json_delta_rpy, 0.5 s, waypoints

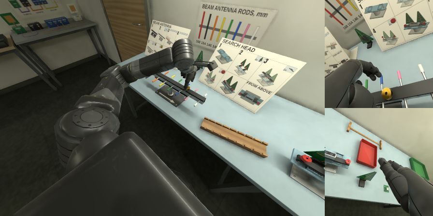R 297 -481 322, -8 -7 -99, 92 -39 -5, 30, tips 56 104 75, 27 143 97, 4 153 102, -18 144 97, -40 123 85. L 470 279 171, 0 0 -100, -96 -29 0, 69, tips 15 -6 125, 23 -90 125, 6 -91 125, -10 -40 66, -21 -39 59. Base. Head 45 50. Camera 62 53 542, 42 45 -79, 70 -71 -3

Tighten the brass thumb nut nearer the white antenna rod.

{"right": {"position": {"x": -0.1, "y": 0.2, "z": 0.1}, "rotation": {"roll": 0.0, "pitch": -0.1, "yaw": 0.0}, "thumb": {"thumb_x": 0.4, "thumb_y": -0.2, "thumb_z": -0.1}, "index": {"index_x": 0.0, "index_y": 0.0, "index_z": 0.1}, "middle": {"middle_x": 0.0, "middle_y": 0.0, "middle_z": 0.1}, "ring": {"ring_x": 0.1, "ring_y": 0.0, "ring_z": 0.1}, "little": {"little_x": -0.1, "little_y": 0.3, "little_z": -0.3}}, "left": {"position": {"x": 0.9, "y": 0.2, "z": -22.1}, "rotation": {"roll": 0.2, "pitch": 0.0, "yaw": 2.8}, "grip": 0.40, "thumb": {"thumb_x": 0.0, "thumb_y": -14.9, "thumb_z": -0.9}, "index": {"index_x": 0.1, "index_y": 14.6, "index_z": 0.1}, "middle": {"middle_x": 0.0, "middle_y": 14.4, "middle_z": -0.4}, "ring": {"ring_x": -0.1, "ring_y": 0.0, "ring_z": -0.5}, "little": {"little_x": 0.4, "little_y": -0.1, "little_z": -0.1}}, "base": {"forward": 0.0, "left": -0.1, "turn_left": 0.0}}
